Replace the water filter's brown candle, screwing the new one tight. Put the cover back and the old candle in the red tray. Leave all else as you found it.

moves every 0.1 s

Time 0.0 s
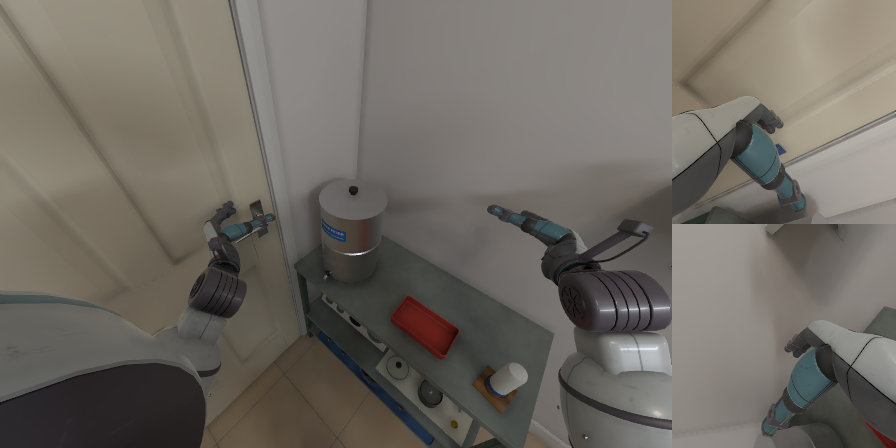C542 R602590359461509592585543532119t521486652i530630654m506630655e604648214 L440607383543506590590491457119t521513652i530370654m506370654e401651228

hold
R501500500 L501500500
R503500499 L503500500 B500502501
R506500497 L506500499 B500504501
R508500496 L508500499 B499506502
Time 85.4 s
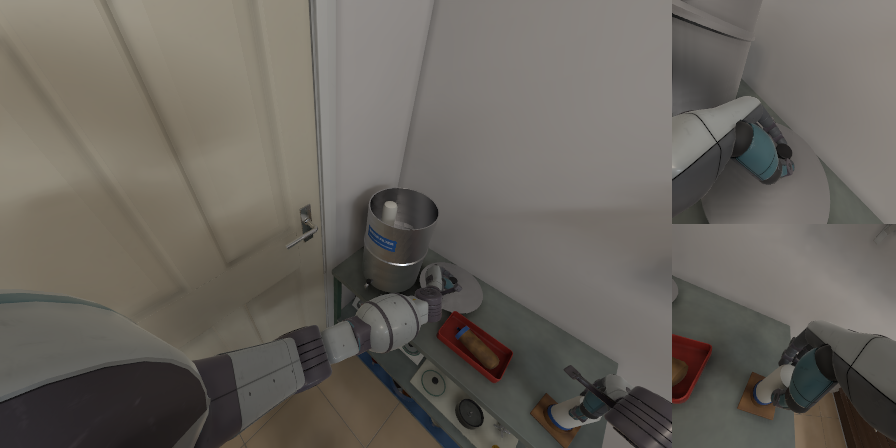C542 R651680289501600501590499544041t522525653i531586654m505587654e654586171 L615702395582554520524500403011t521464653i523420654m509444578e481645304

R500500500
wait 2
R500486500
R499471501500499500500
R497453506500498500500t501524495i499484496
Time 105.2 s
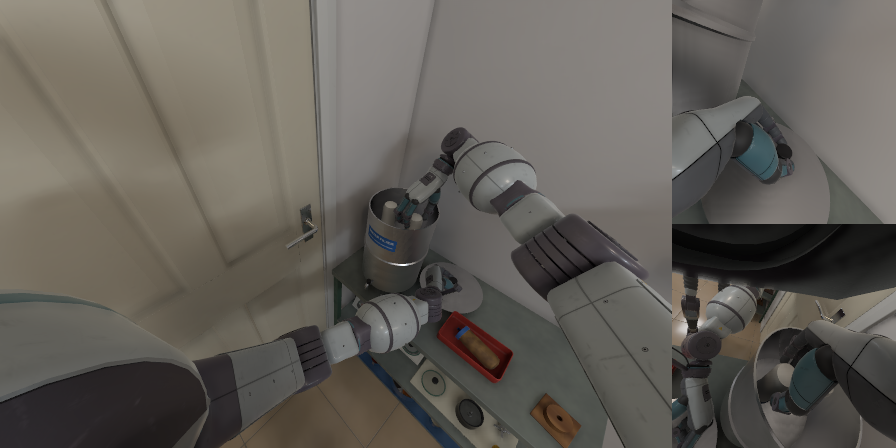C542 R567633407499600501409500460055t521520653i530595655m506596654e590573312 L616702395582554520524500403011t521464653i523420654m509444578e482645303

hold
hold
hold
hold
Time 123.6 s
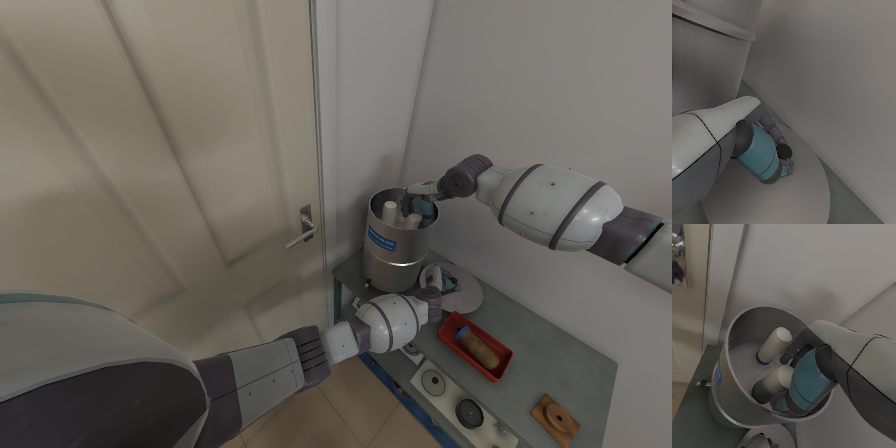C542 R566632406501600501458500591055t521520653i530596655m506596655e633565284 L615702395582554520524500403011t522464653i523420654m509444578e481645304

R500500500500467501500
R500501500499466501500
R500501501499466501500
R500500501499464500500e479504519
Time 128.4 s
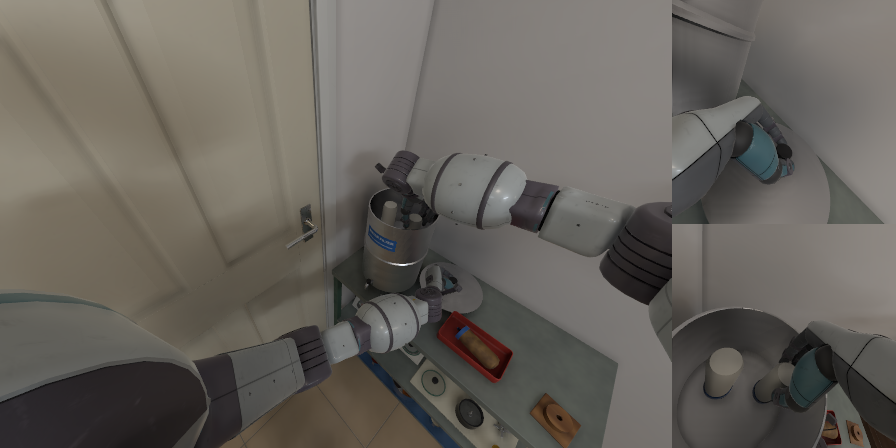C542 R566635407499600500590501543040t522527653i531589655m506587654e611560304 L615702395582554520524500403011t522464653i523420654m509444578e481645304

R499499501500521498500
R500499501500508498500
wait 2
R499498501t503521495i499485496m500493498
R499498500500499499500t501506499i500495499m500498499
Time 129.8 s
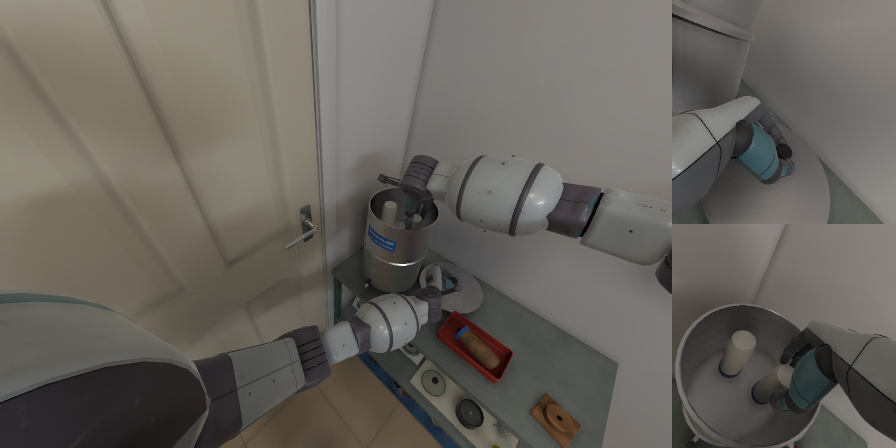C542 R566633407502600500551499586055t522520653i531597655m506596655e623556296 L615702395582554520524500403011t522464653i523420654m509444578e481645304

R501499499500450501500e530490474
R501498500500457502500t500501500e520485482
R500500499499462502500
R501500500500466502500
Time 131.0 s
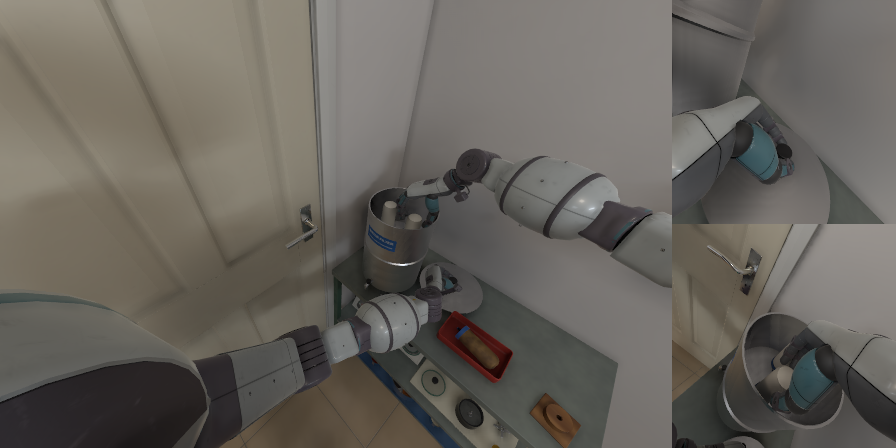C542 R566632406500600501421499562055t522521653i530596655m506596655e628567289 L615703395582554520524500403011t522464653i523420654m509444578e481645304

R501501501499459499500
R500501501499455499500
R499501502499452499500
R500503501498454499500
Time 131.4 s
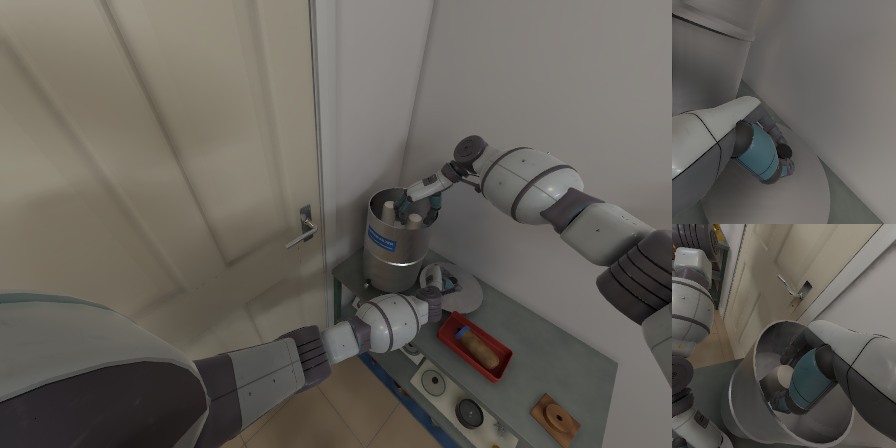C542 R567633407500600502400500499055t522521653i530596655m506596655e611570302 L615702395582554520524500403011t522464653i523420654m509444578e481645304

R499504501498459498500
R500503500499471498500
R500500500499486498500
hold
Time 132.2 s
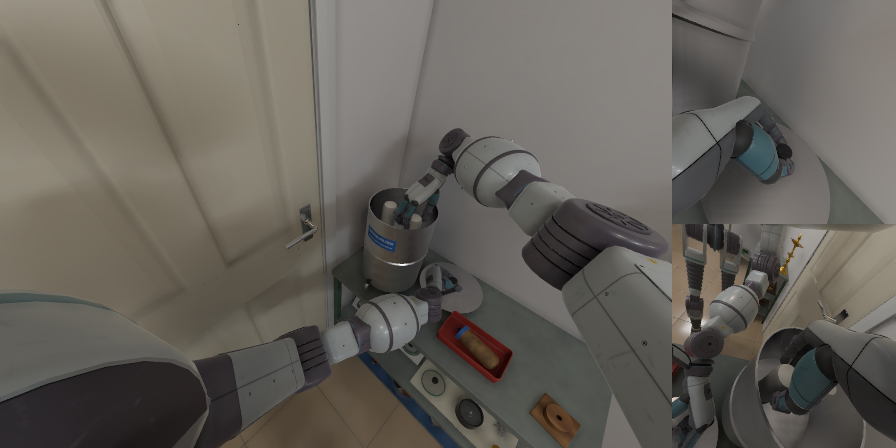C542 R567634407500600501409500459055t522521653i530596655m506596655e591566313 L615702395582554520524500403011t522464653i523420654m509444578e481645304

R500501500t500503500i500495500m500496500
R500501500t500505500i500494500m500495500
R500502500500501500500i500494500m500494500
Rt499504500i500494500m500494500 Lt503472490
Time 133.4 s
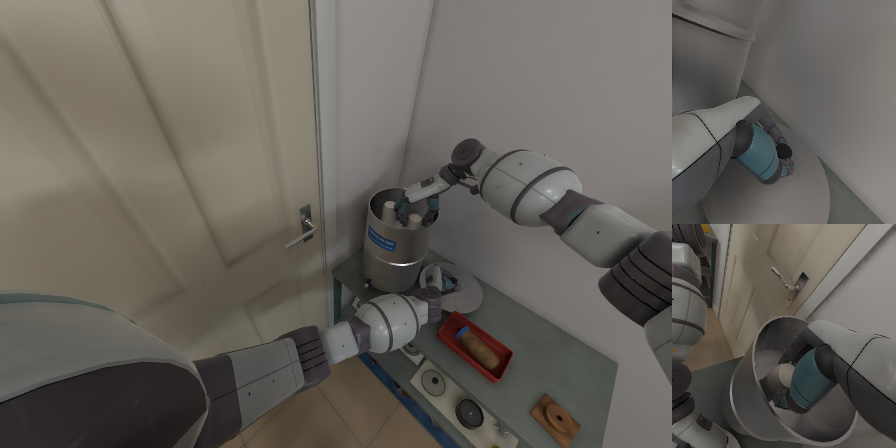C542 R566635407502600500401502516041t520526653i531587654m505587654e617569298 L615702395582554520524500403011t522464653i523420654m509444578e481645304

R499500499502542502500t506530492e540489469
R499500498501538502500
R499500498501534501500
R499500498501532501500
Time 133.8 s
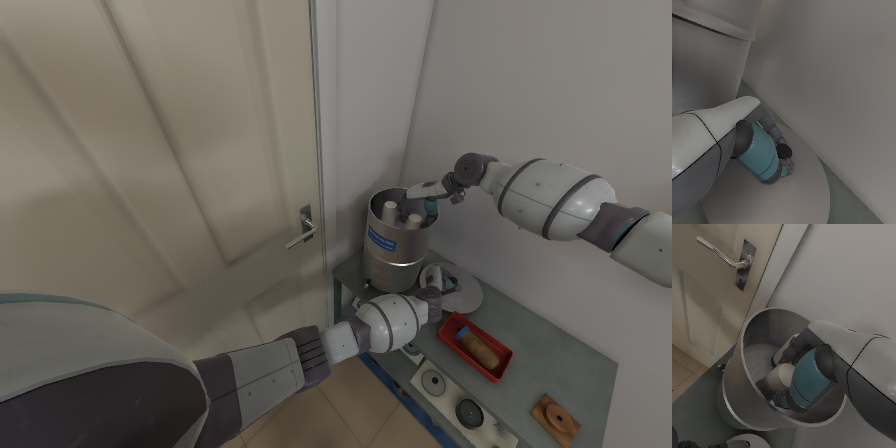C542 R566635407501600500429501570041t520526653i531588655m506587654e630564288 L615702395582554520524500403011t521464653i523420654m509444578e481645304

R499500499502531501500e512474493
R499500498502530501500
R499500498501530500500e503477500
R498500499500530500500t507529492m500489497
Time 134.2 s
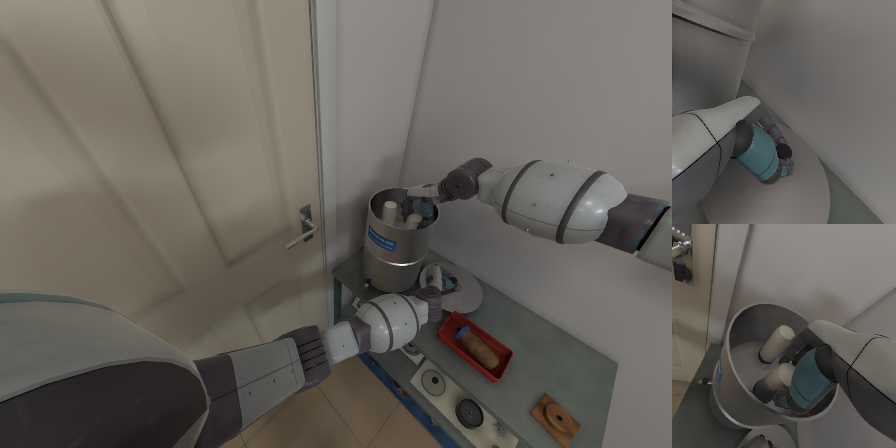C542 R566635407500600500464500593041t520527652i531589655m506588654e633555287 L615703395582554520524500403011t522464653i523420654m509444578e481645304

R498500499501532500500
R498500499501536500500
R498500499501539500500e489503511
R498500500501544500500
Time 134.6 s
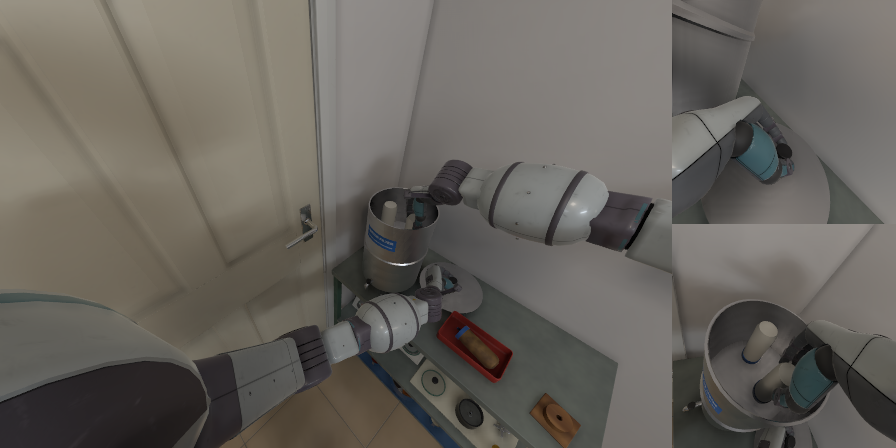C542 R566635407500600500511500599040t521527652i530589655m505588654e630555289 L615703395582554520524500403011t522464653i523420654m509444578e481645304

R498500500501551499500e472506525
R498499500501556499500
R499499501501558499500e455509534
R499499500500554499500
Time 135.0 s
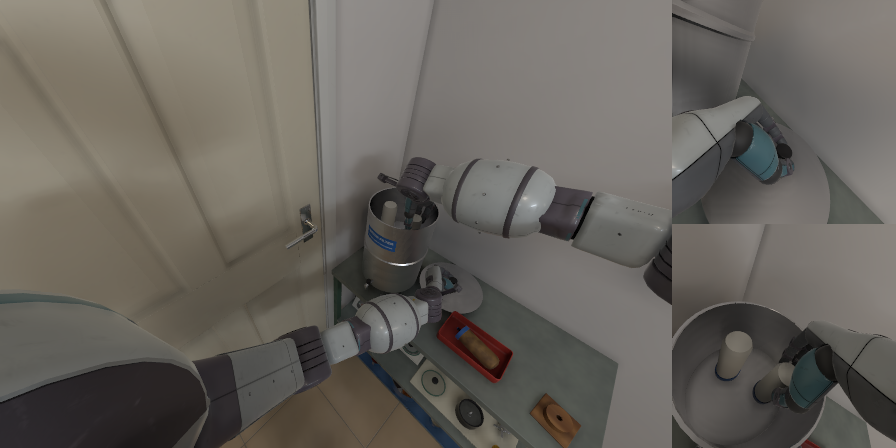C542 R566635407499600501575500566040t523527653i530589655m505587654e618559300 L615702395582554520524500403011t522464653i523420654m509444578e481645304

R499499500500545499500
R499499500500531498500e468506518
R499499500500516498500
hold
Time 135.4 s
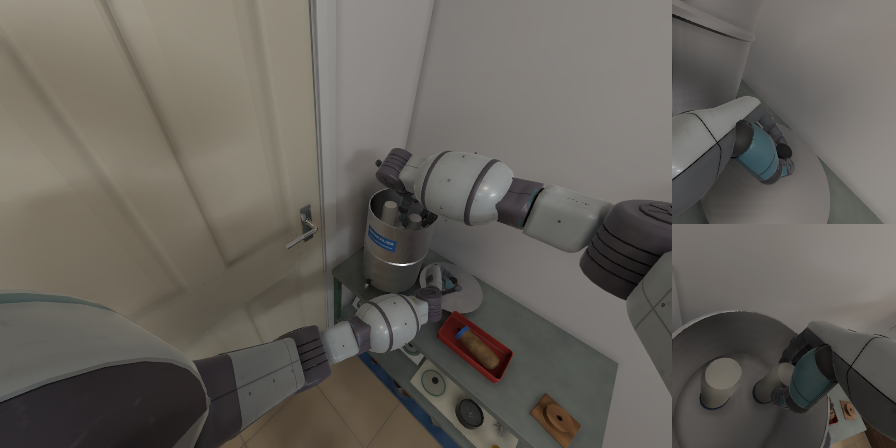C542 R566635407500600501597500525040t523527653i530589655m505587654e606561307 L615702395582554520524500403011t521464653i523420654m509444578e481645304

hold
R500498500t503522495i499482496m501492498
R500498500500499500500t501508499i500494499m500497499
R500498500500498500500t500499500i500501500m500501500
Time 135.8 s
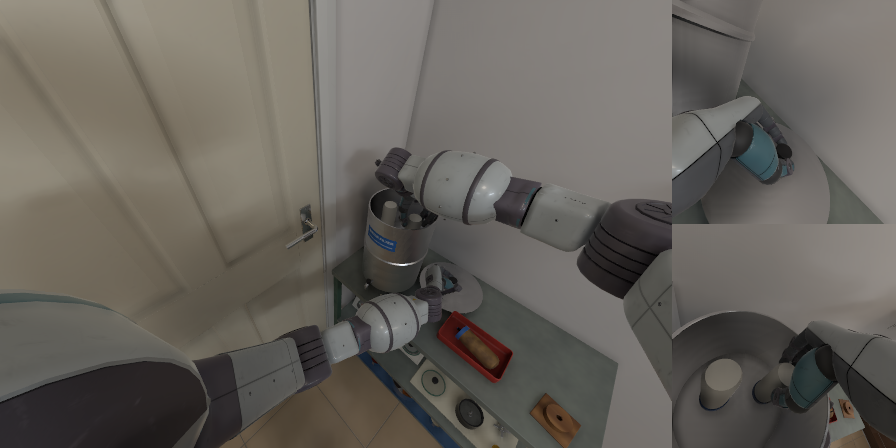C542 R566635407500600500597500526042t523526653i531590655m505588655e605561307 L615702395582554520524500403011t521464653i523420654m509444578e481645304

R500497500500495499500
R499496500500483499500i500501500m500501500
R499496500500469500500t500500499m500501500e529489484
R500497499500456500500t500498500i500503500m500503500e540487476
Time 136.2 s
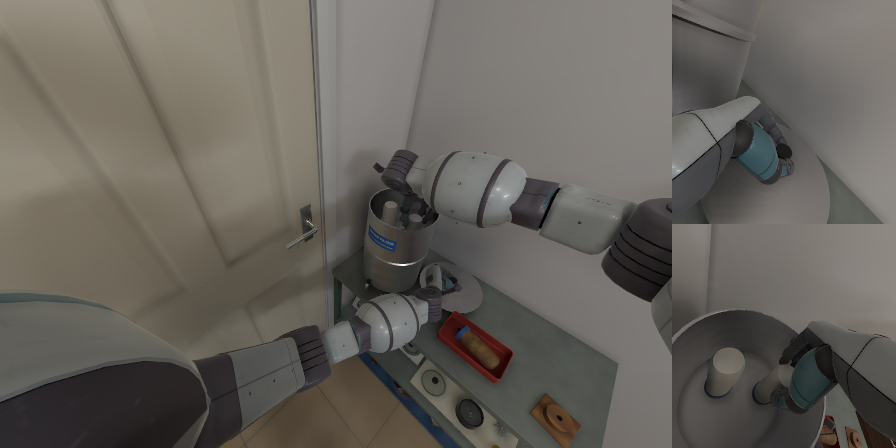C542 R566634407501600500585499553046t523524652i531591655m505590655e611559304 L616702395582554520524500403011t521464653i523420654m509444578e482645304

R500497498500448500500t499494500i500506499m500507499
R499499498500443501500i500505499e544490467
R499500498499444501500t499497501i499502500m500504500
R500499498500450501500e530489475
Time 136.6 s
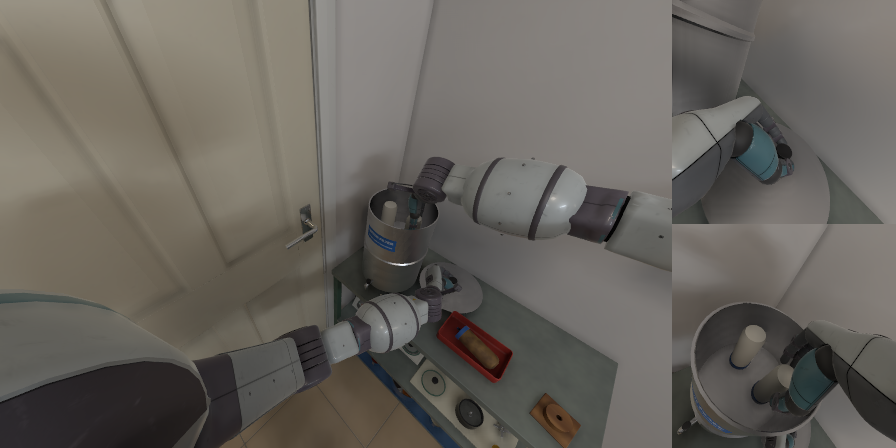C542 R566633407502600500525500597057t522519653i530597654m505597654e626554293 L615702396582554520523500403011t521464653i523420654m509444578e481645304

R500499499500457502500t499501500m501499500e520487482
R500499499500461502500
R501499500500465501500m500499500
R501501500499469501500
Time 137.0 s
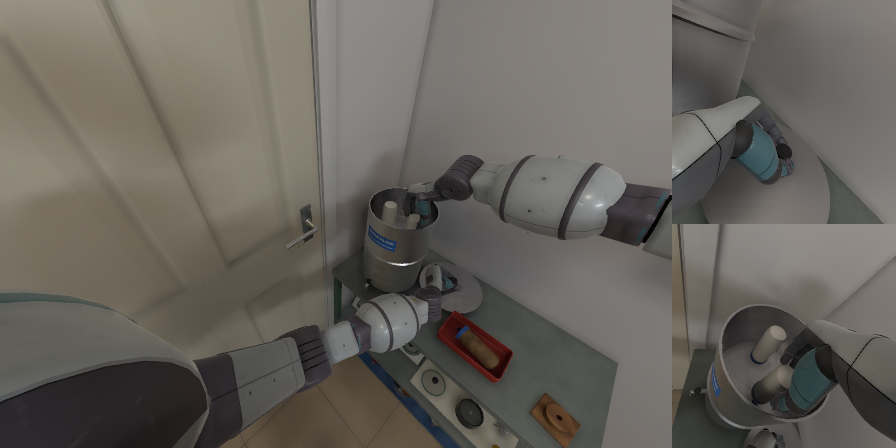C542 R566633407502600501478500598055t521520653i530596655m506596654e633550288 L616703396582554520524500403011t521464653i523420654m509444578e482645304

R501501500499470501500e502506499
R501499501500470502500
R501500500500470501500
R500500500500470501500e492533503
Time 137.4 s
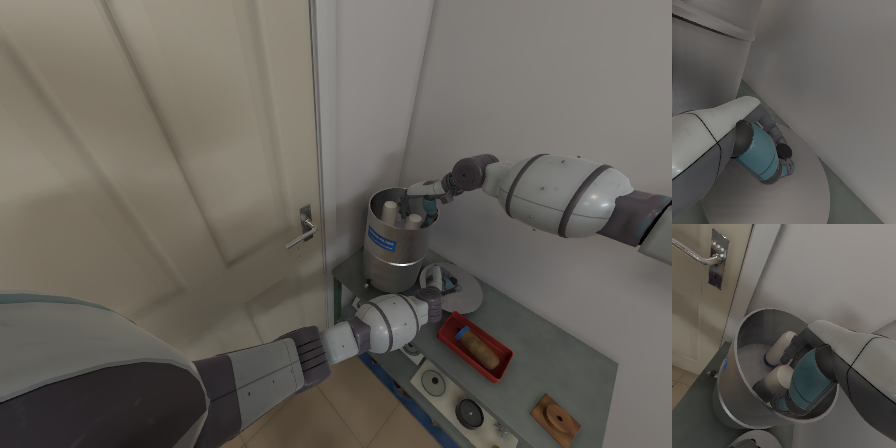C542 R566632406501600501436500577055t521520653i530596655m506596654e632555287 L615702395582554520524500403011t521464653i523420654m509444578e481645304

R499500500499470501500e485542506
R500502500499467500500
R501502501499463500500
R501501501499459499500
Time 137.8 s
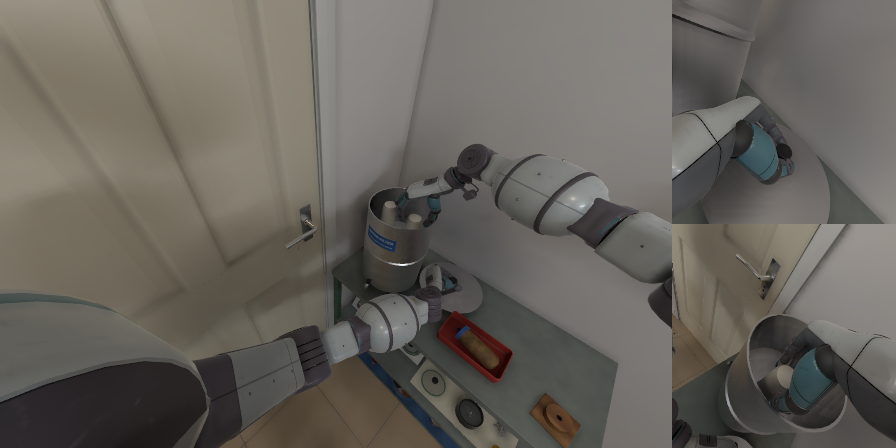C542 R566633406500600502411500545055t521520653i530596655m506596654e625568291 L615702395582554520524500403011t521464653i523420654m509444578e481645304

R500502501498455499500
R499502501498451499500
R499503501499453499500
R499503501499459498500
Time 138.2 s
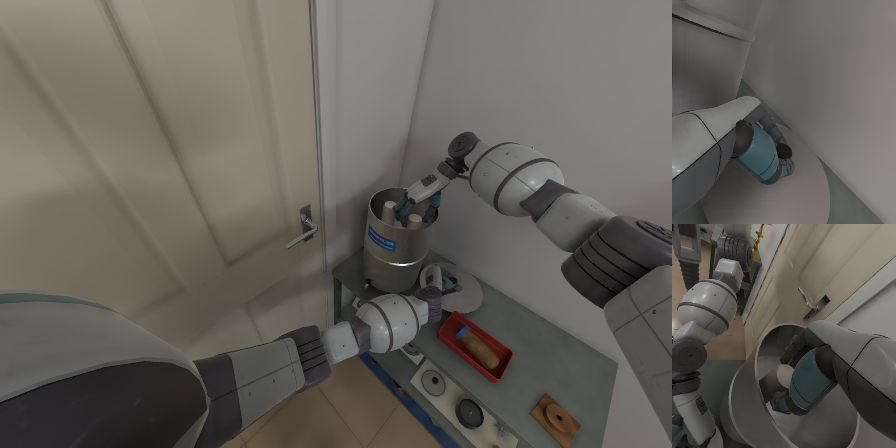C542 R567634407499600502403499476055t521520653i530596655m506596654e605569306 L616702395582554520524500403011t521464653i523420654m509444578e481645303

R500503500499472498500
R500501500498486498500
R501500499
hold
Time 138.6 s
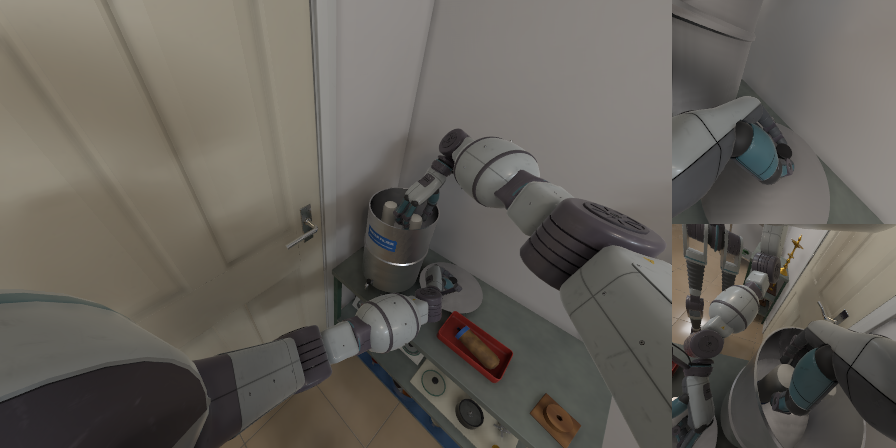C542 R567634407500600501409500458055t521520653i530596655m506596654e591566313 L615702395582554520524500403011t521464653i523420654m509444578e482645304

hold
hold
Ri500499500
R500501500500501500500t500503500i500496500m500496500
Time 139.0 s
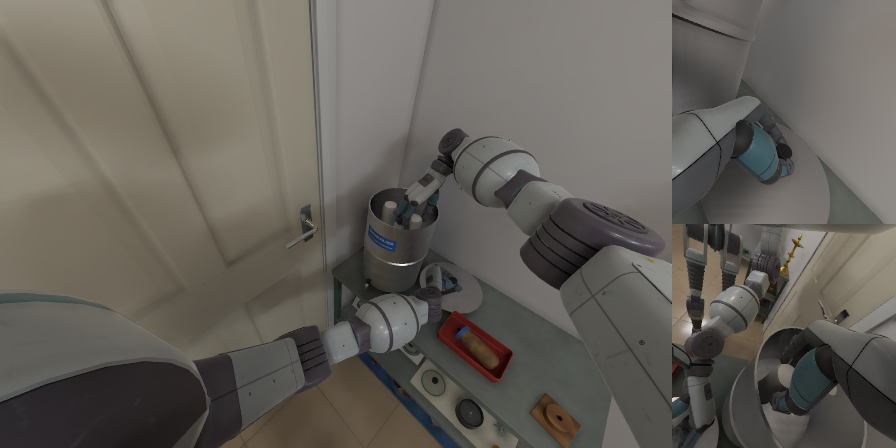C542 R567634407500600500409500458055t521520653i530596655m506595654e591566313 L615702395582554520524500403011t521464653i523420654m509444578e481645304

Rt500504500i500495500m500495500
R501502500500501500500t500504500i500495500m500495500
R500501500500501500500t500504500i500495500m500495500
Ri500495500m500495500
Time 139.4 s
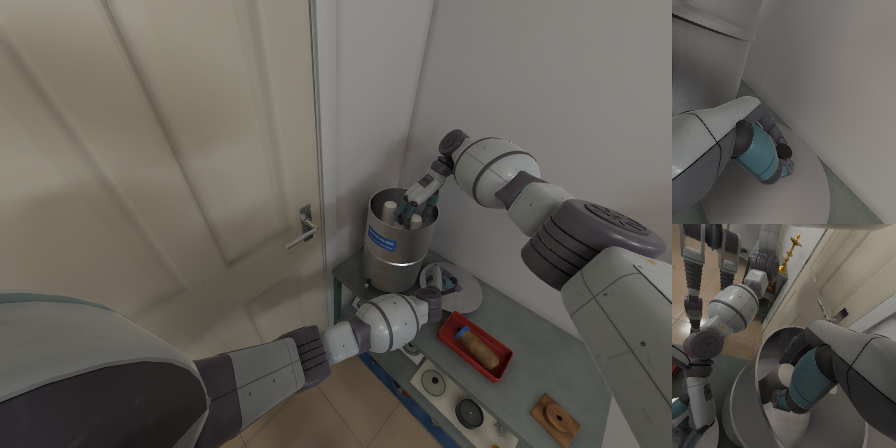C542 R567635407500600500409500460046t521524653i530591655m506590655e591567313 L615702395582554520524500403011t521464653i523420654m509444578e481645304

R500501500500503500500t500499500i501500500m500495500
R500501500500513500500t500505499i500496499m500499499e525502489
R501502500501525500500t501518497i500489497m500496498
R501501499501538500500t503529493i499482495m501493497
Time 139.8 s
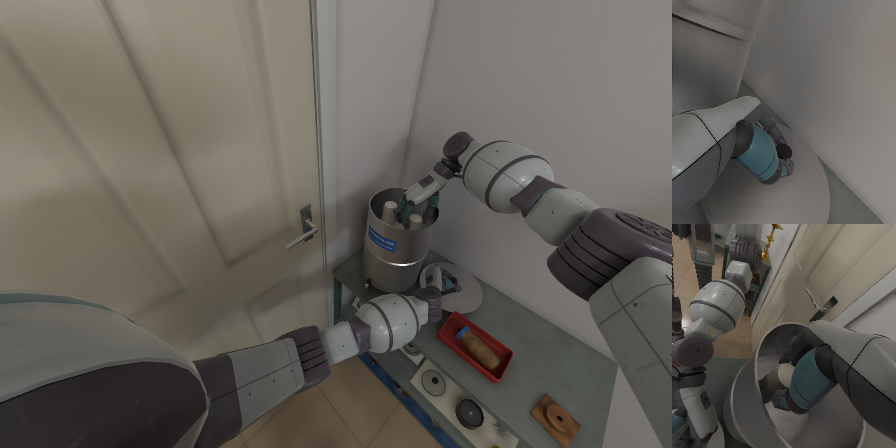C542 R567635407502600500402502482042t520525653i530589654m505587654e600567309 L615702395582554520524500403011t521464653i523420654m509444578e482645303

R500501498501547501500t504530492i499480495m501492497e564511458
R500500499501548502500t504530492i499480495m501491497e559503458
R499500498502546502500m500491498e550494463
R499500498502542502500t505529493i499479495
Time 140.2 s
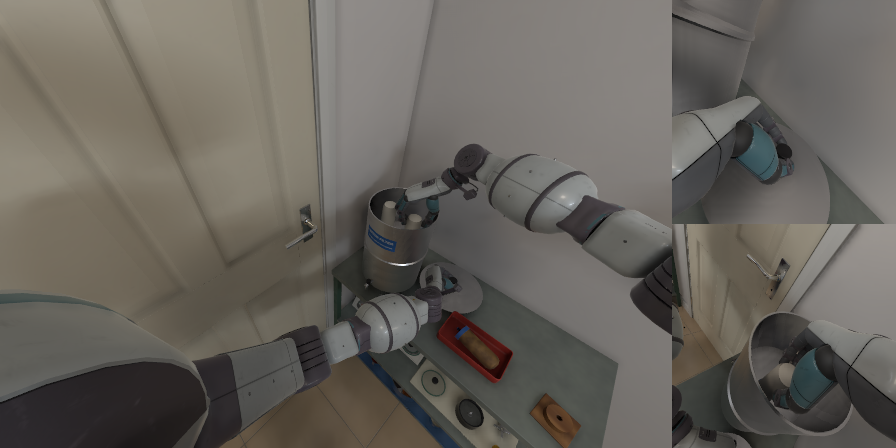C542 R566635407502600500407502538041t520526652i530589654m506587654e622568294 L615702395582554520523500403011t521464653i523420654m509444578e481645304

R499500498502538502500e531485476
R499500499501534501500
R498500499501533501500
R498500499501532501500e512473494
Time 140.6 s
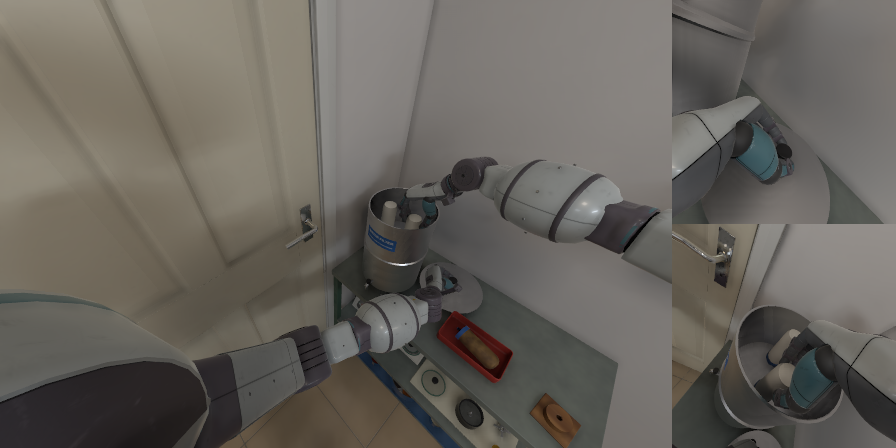C542 R566635407501600500442500581041t520527653i530589655m505587654e631562287 L615702395582554520524500403011t521464653i523420654m509444578e481645304

R498500499501530501500
R498500499501529500500
R498500499501528500500e500489501
R498500499501526500500
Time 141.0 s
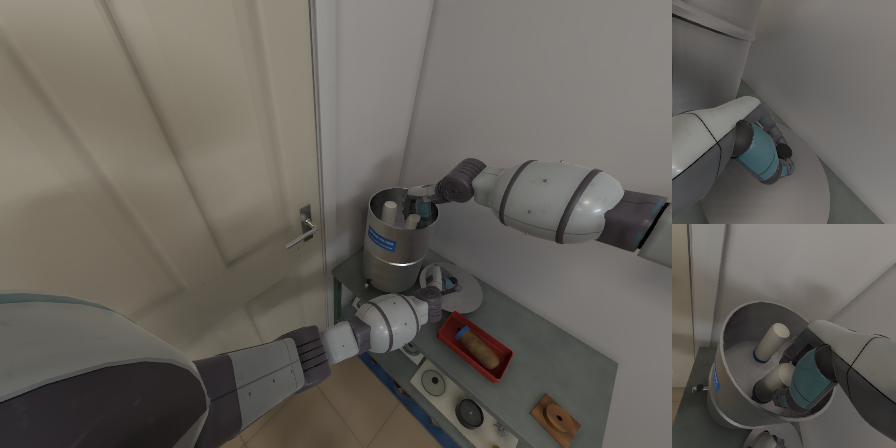C542 R566635407500600500478500597041t520527653i530589655m505587655e633554287 L615702395582554520524500403011t521464653i523420654m509444578e481645304

R499500499501525500500
R498500499501525500500
R498500500501525500500e492502508
R498500500501525500500
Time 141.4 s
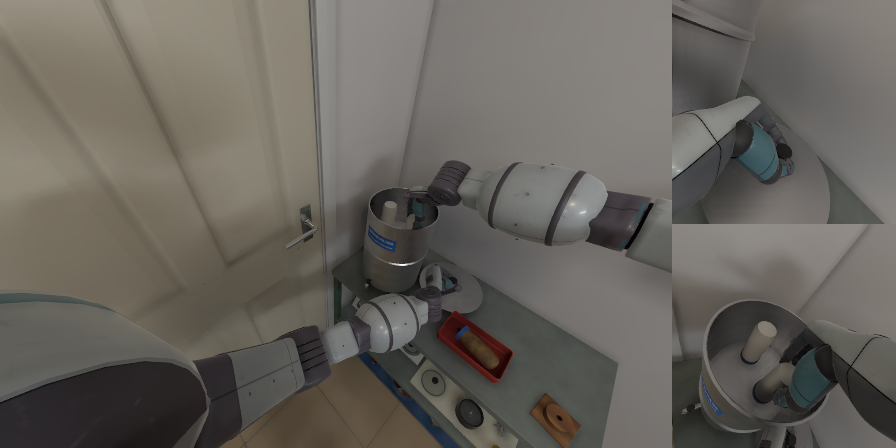C542 R566635407500600500512500599041t521527653i530590655m505587655e631555289 L615702395582554520524500403011t521464653i523420654m509444578e481645304

R498500500501525499500
R498500500500525499500e486503512
R498500500500525500500
R499500500501526500500
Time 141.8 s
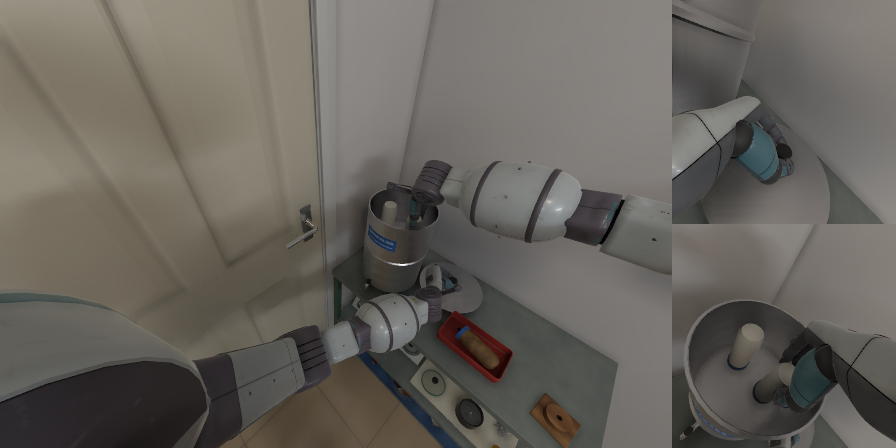C542 R566635407499600500545500589041t521527653i530590655m505587655e626556293 L615703395582554520524500403011t521464653i523420654m509444578e481645304

R499500500501526499500e482503515
R499500500500525499500
R499500501500525499500
R499499501500525499500
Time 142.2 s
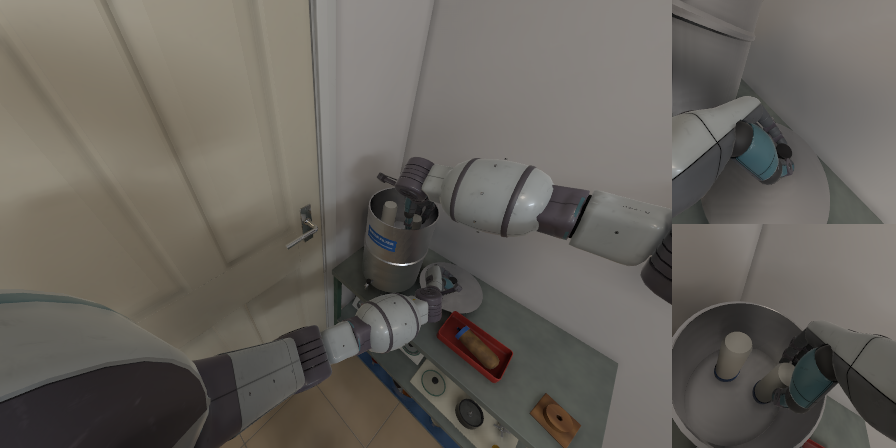C542 R566635407499600501573500569041t521527653i530590655m505587655e619558299 L615702395582554520524500403011t521464653i523420654m509444578e481645304

R499499500500525499500e477503516
R499499500500525499500
R500499500501526499500
R499499500501523499500
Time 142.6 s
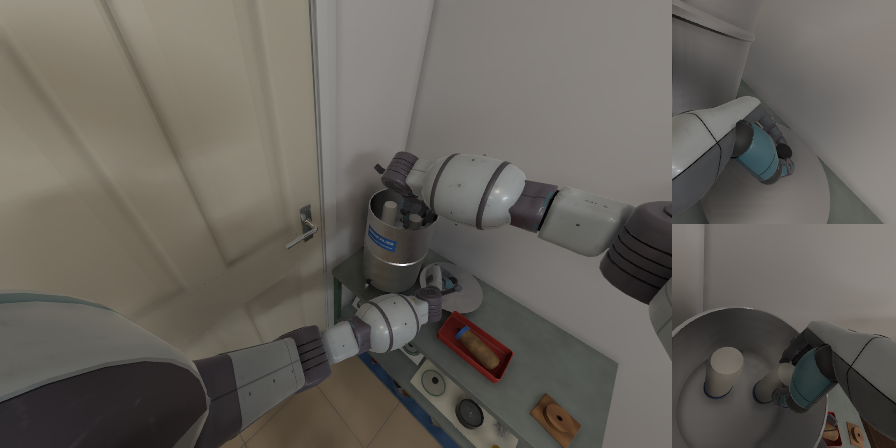C542 R566635407499600501592500539041t521527653i530589655m505587655e611560304 L615702395582554520524500403011t521464653i523420654m509444578e481645304

R500499500500514499500
hold
R500499500
hold
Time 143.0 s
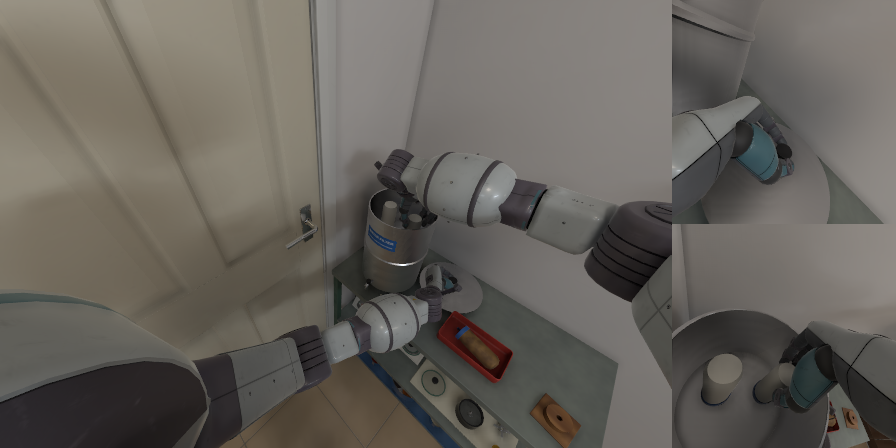C542 R566635407500600500595500533041t521527653i530589655m505587655e607561306 L615702395582554520524500403011t521464653i523420654m509444578e481645304

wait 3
R501499500
hold
hold
R500498500t504519496i499486497m501493498
R500497500500499499500t501504499i500497499m500498499
R500497500500498499500t500499500i500501500m500501500
R499497500500495500500e504493499
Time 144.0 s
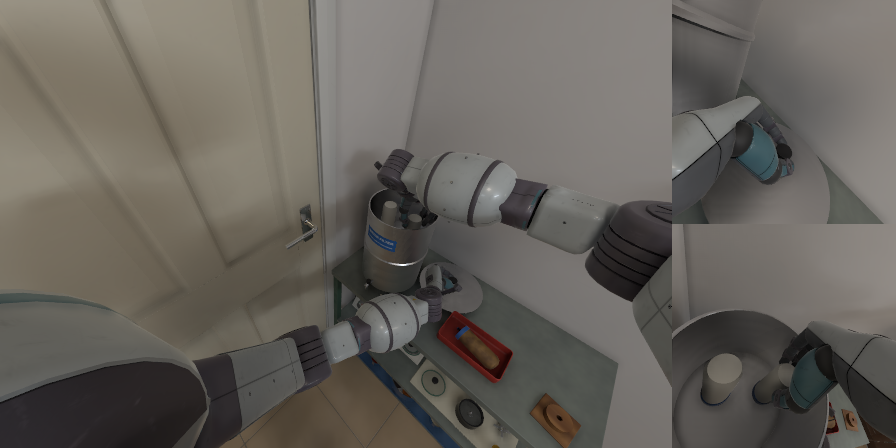C542 R566635407500600500594500534044t521524653i530590655m505588655e608561306 L615702395582554520524500403011t521464653i523420654m509444578e481645304

R499496499500483500500i500501500m500501500e516490492
R499496499500469500500t500501500i500501500m500501500e529488483
R500496498500456500500t500497500i500504500m500503500e539489475
R500497498500449500500t500494500i500507500m500508500e542489470
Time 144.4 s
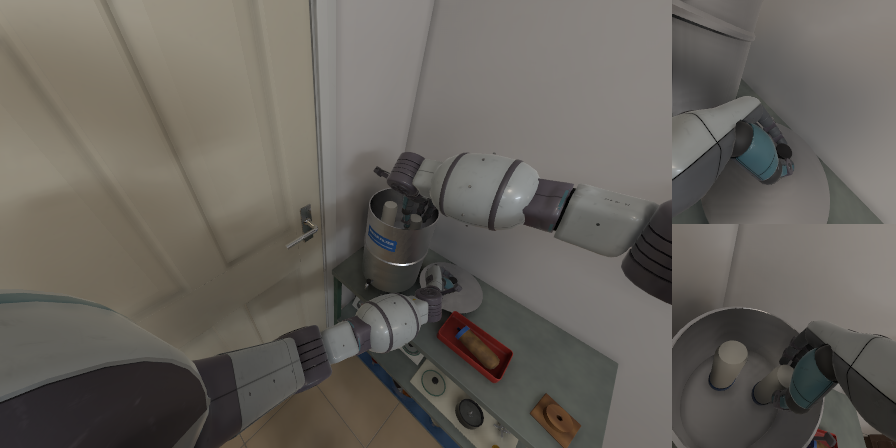C542 R566633407501600500575499566047t521524653i530592655m505591655e617557300 L616702395582554520524500403011t521464653i523420654m509444578e482645304

R500499498500446501500i500504500m501508499
R500499498499446501500t501498500m501504499e535493470
R501499499500451501500i500499500m501500500e526487478
R500499499500458501500
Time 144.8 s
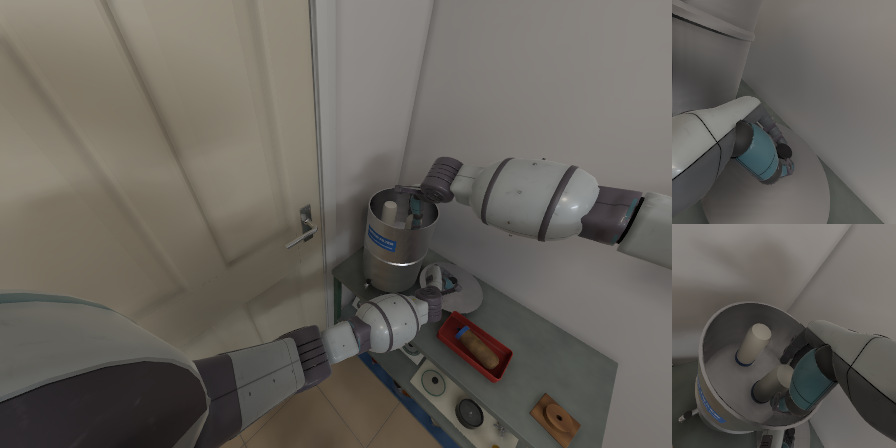C542 R566633407502600500519500598057t521519653i530597655m506597654e630552290 L615702395582554520523500403011t521464653i523420654m509444578e481645304

R500500499500463502500e511491490
R500500499499466502500
R502499501500469501500
R501500500500470501500
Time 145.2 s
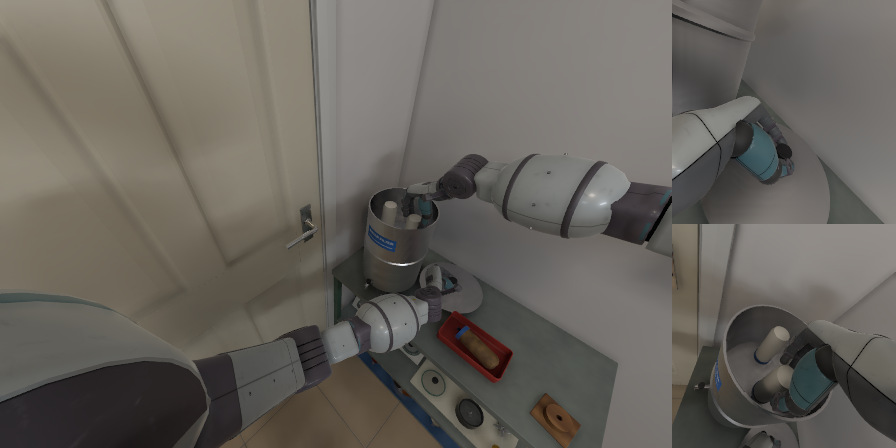C542 R566633406501600500469500595056t521520653i530596655m506596655e633550287 L615703396582554520524500403011t521464653i523420654m509444578e481645304

R501501500500470501500
R500500500499469501500e495530502
R500500500499469501500e489542504
R500501500499469501500e483542508
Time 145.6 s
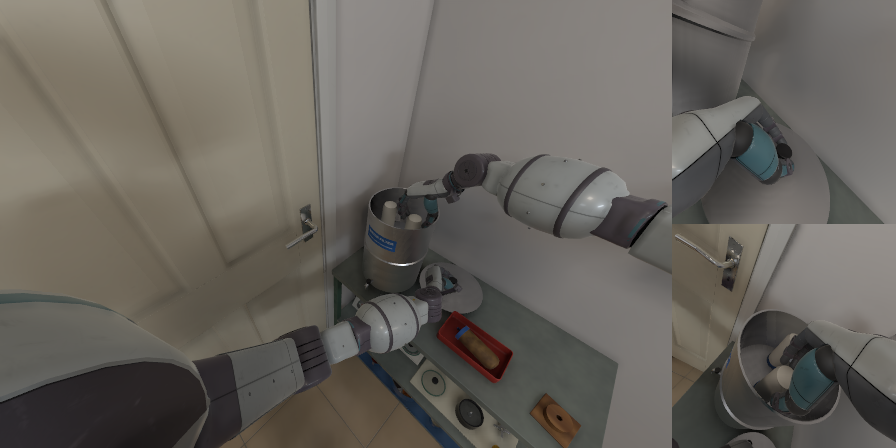C542 R566633406501600501429500570055t521520653i530596655m506596655e631561288 L615702395582554520524500403011t522464653i523420654m509444578e481645304

R501501501499466500500
R501501501499461499500
R500501501499457499500
R500501501499453499500
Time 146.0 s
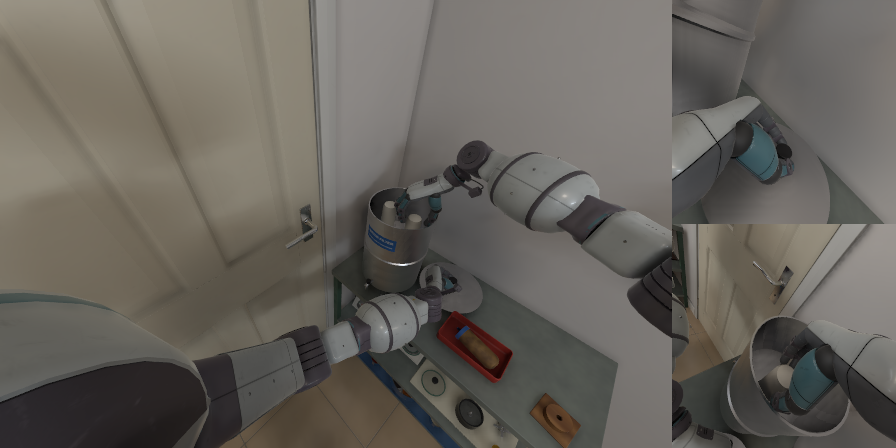C542 R567633406500600501405500532055t521520653i530596655m506596655e619570296 L615702395582554520524500403011t521464653i523420654m509444578e481645304

R500502501499451499500e438491544
R500503501499455499500
R500503501498464498500
R500502500498479498500
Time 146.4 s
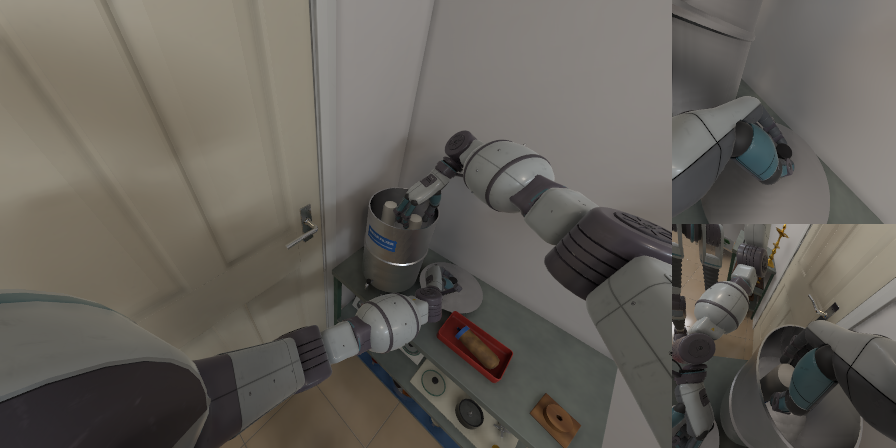C542 R567634407498600502406499465055t521520653i530596655m506596655e596567311 L616703395582554520524500403011t521464653i523420654m509444578e482645304

hold
hold
hold
R500500500500500499500
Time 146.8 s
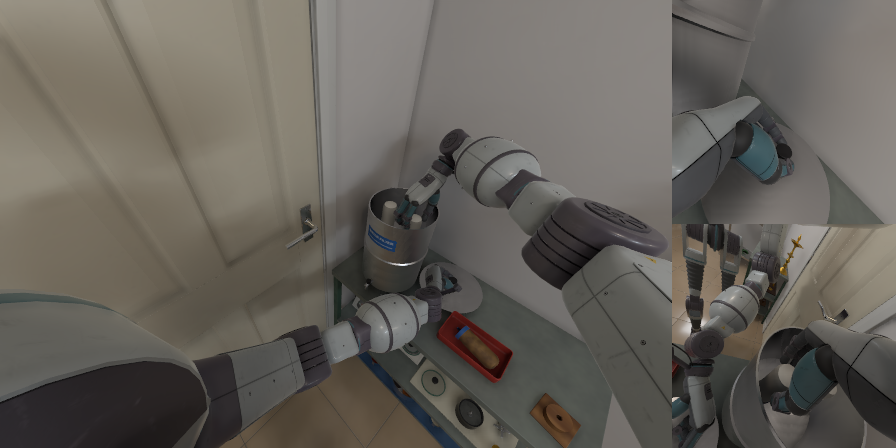C542 R567634407500600501409500459055t521520653i530596655m506596655e591566313 L615703396582554520524500403011t521464653i523420654m509444578e481645304

Rt500502501i500497500m500498500
Rt500505501i500494500m500495500
R500501500500501500500t500505500m500495500
Rt500505500i500494500m500495500
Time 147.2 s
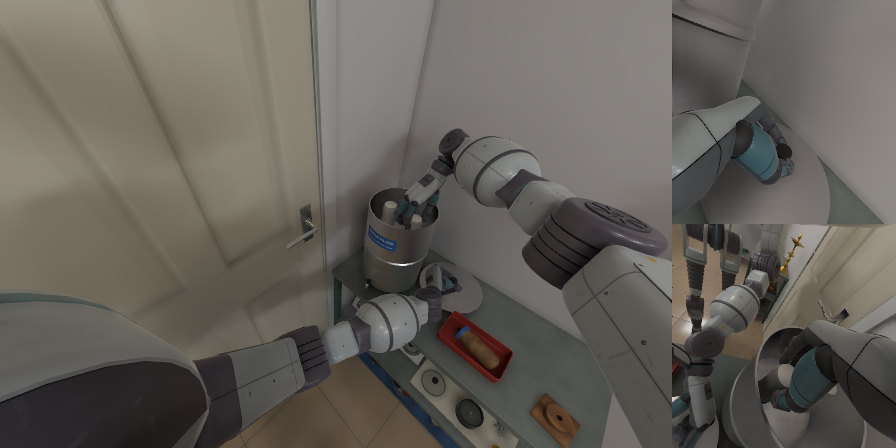C542 R567635407500600501409501459047t522524654i530591655m506592655e592566313 L616702395582554520524500403011t521464653i523420654m509444578e482645304

R501502500500501500500t500505500i500499500m500495500
R500501500500502500500t500499500m500495500
R500501500500504500500t500506499i500494499m500498499
R500502500500512500500t501518496i499486497m500495498
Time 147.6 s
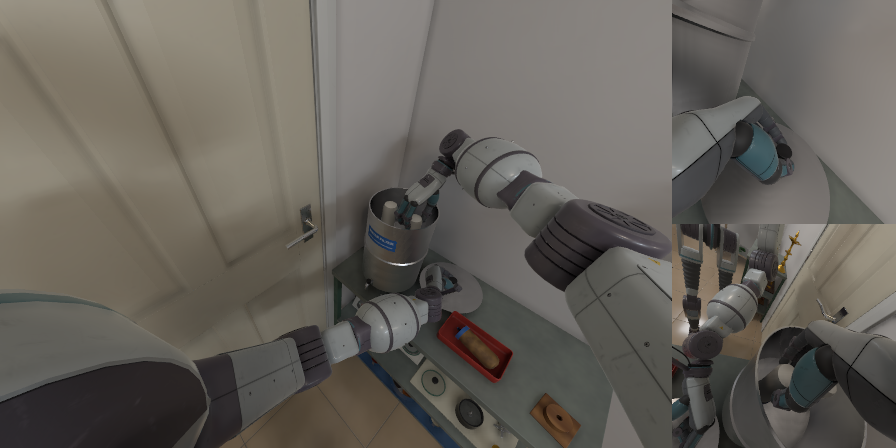C542 R567635407500600501408501462044t521524654i530590655m506589655e593566313 L616703395582554520524500403011t521464653i523420654m509444578e482645304

R501502500500520500500t503529492i499480495m500492497e535506483
R501501499500524501500t504531491i499479494m500491497
R500501499501525501500t506530492
R499501500501526501500i499480495
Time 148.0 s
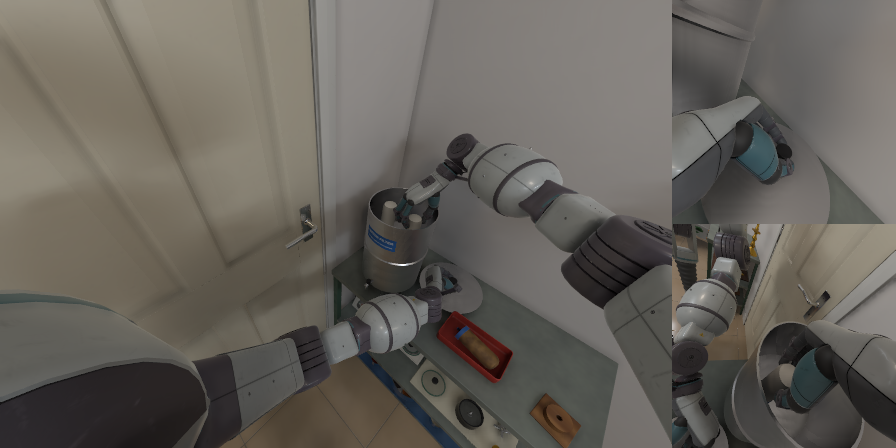C542 R567635406501600500401501490041t517527653i531588654m506589654e606569305 L615702395582554520524500403011t521464653i523420654m509444578e481645304

R499501500501525501500t509530492e532504477
R500501500501519501500t510530492
R500501501501513501500
R500500501500498500500
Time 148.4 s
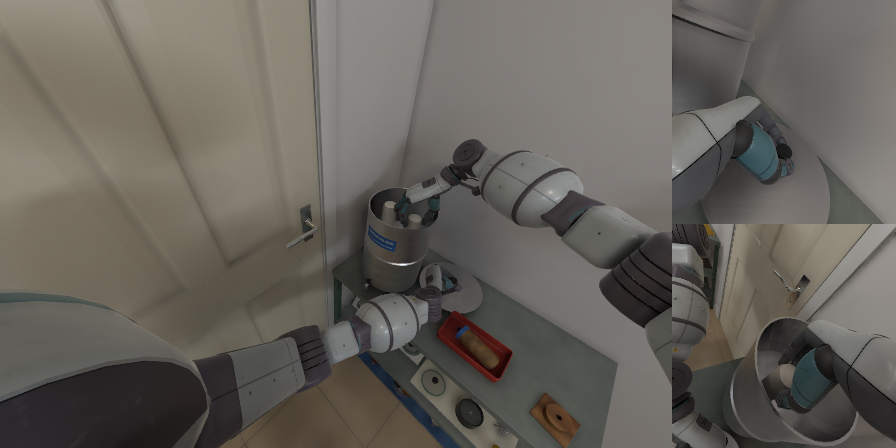C542 R567635406500600500401500515041t514527652i532587654m506589654e616570299 L615703396582554520524500403011t521464653i523420654m509444578e481645304

R500500501t514530492m500490497
hold
hold
hold
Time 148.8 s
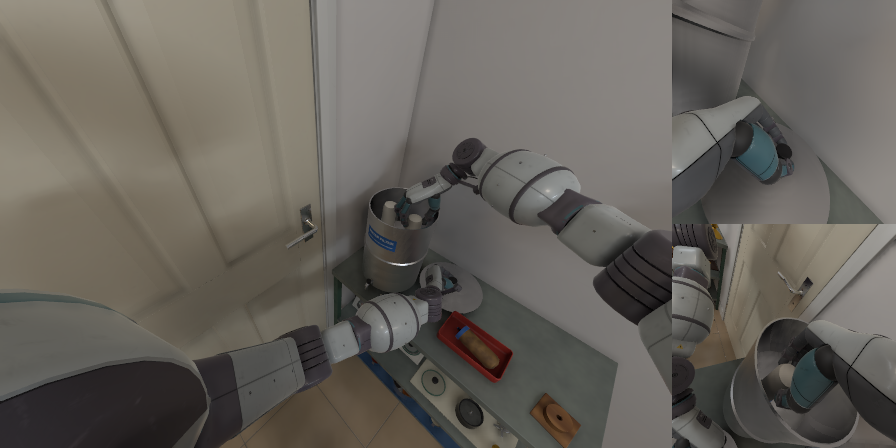C542 R567635406500600500400500509041t517527653i531588654m506589654e614570300 L616703396582554520524500403011t521464653i523420654m509444578e482645304

Rt513530492
R500497500501504500500
R500497500501507500500
R500499500501510500500
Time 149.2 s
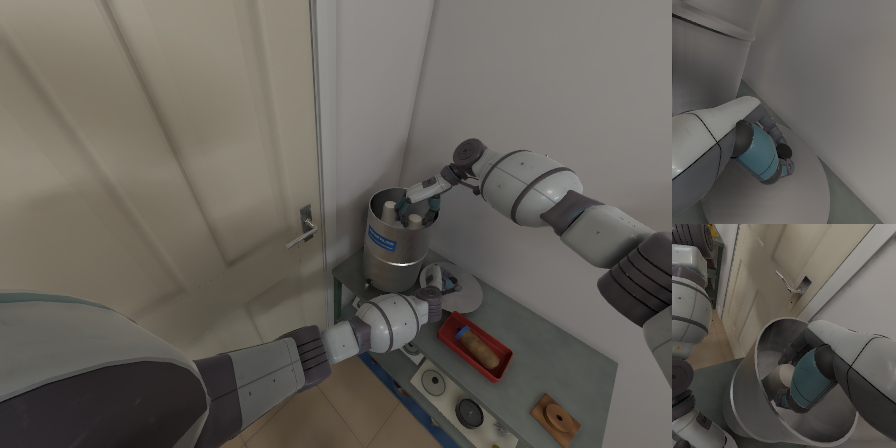C542 R567635406500600501401500512041t518527653i531588655m506589654e615570299 L616703395582554520524500403011t521464653i523420654m509444578e482645304

R500500500500512500500t513530492
R500500500500499500500
Rt514530492i497481495
hold
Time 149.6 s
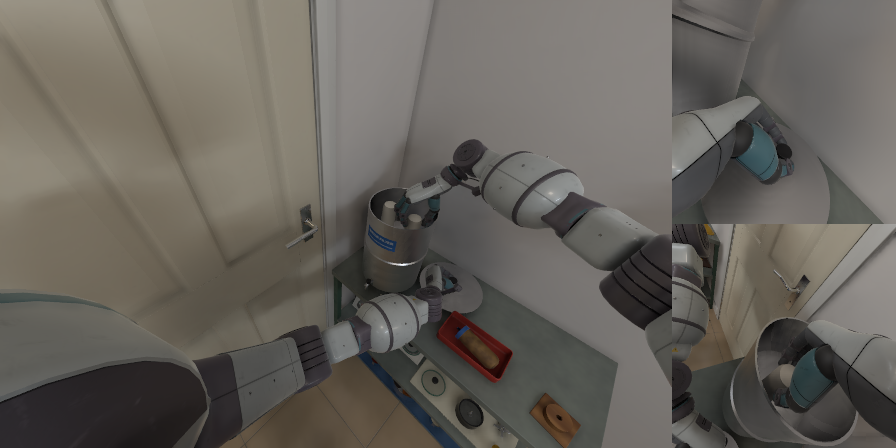C542 R567635406500600501401500513040t521527653i531587655m506589654e615571299 L616703396582554520524500403011t521464653i523420654m509444578e482645304

hold
hold
R500495501t509525494i498484496m500492498
R500491501501502500500t504509499i499494499m500497500
